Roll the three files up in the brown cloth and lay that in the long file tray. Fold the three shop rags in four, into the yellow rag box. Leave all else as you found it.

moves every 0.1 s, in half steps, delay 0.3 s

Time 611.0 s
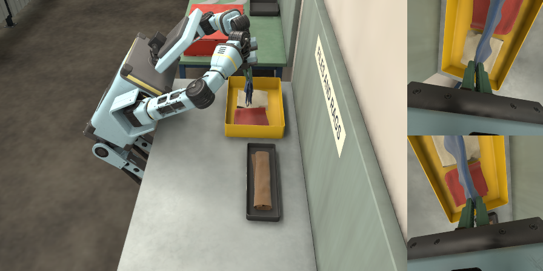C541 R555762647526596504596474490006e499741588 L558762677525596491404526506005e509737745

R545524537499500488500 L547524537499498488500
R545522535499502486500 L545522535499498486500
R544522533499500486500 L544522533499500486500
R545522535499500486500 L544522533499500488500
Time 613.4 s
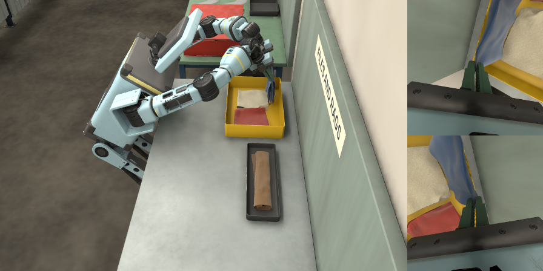C541 R585777669553585501584447489005e505750614 L588776699552585489415553503005e510750761

hold
hold
hold
hold
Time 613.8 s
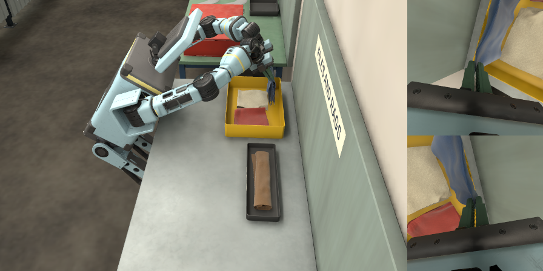C541 R585776669553585501584447489005e505750614 L588776699552585489415553503005e510750761

hold
hold
hold
hold
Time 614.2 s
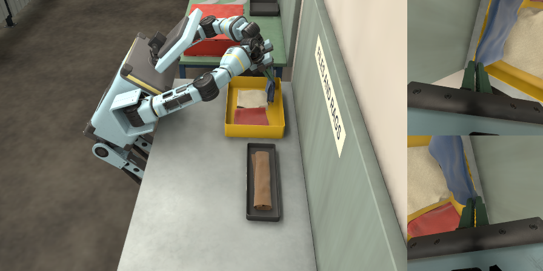C541 R585776669553585501584447489005e505750614 L588776699552585489415553503005e510750761

hold
hold
hold
hold
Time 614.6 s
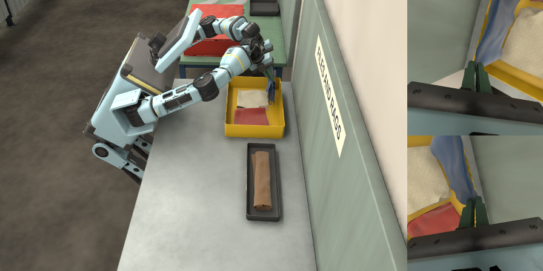C541 R585776669553585501584447489005e505750614 L588776699552585489415553503005e510750761

hold
hold
hold
hold
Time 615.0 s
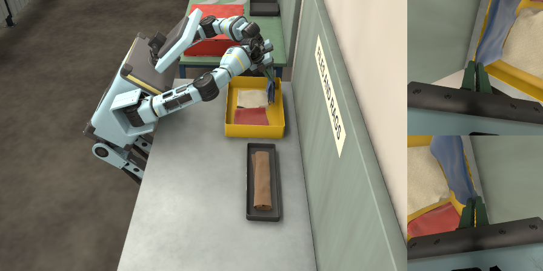C541 R585776669553585501584447489005e505750614 L588776699552585489415553503005e510750761

hold
hold
hold
hold
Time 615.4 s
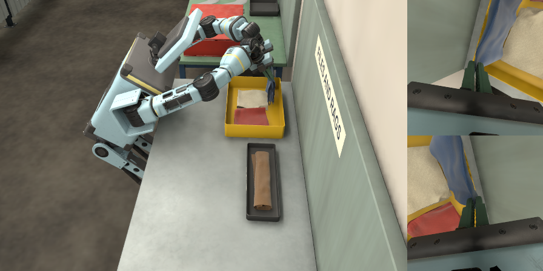C541 R585776669553585501584447489005e505750614 L588776699552585489415553503005e510750761

hold
hold
hold
hold
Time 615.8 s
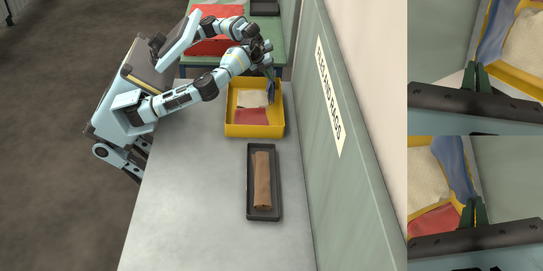C541 R585776669553585501584447489005e505750614 L588776699552585489415553503005e510750761

R492508502 L492508502
R484518503500500502500 L482518504500500502500
R482520504e503502487 L480520504
R482518504498500502500e500498490 L484518503500502502500
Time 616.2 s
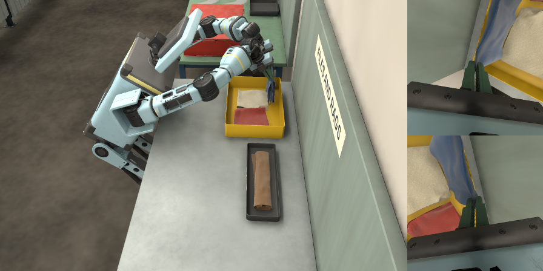C541 R585777669553585501584447489005e505750613 L588777699552585489415553503005e510750762

R484516503499500504500 L486516503501502504500
R488514501501500504500 L486516501501500506500
R490516500501498504500 L488516501499500506500
R486516501501498506500 L488516501
